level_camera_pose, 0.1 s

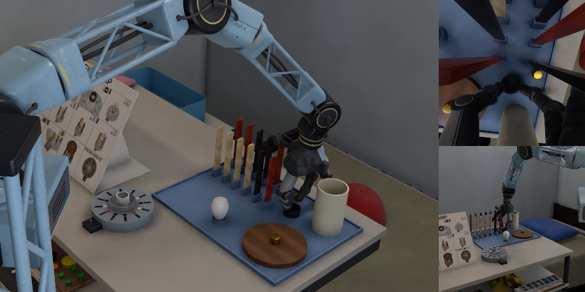R 246 999 1455, -10 99 8, 69 1 73, 30, tips 0 -28 176, 30 122 159, 0 26 178, -30 122 159. Base. Camera 1053, 3 51 86, 100 -5 0
R561750614490599508569501573030t500500500i500500500m500500500r500500500 B500500500

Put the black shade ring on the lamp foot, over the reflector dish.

R562751614490599508569501573031i500504497r500504497
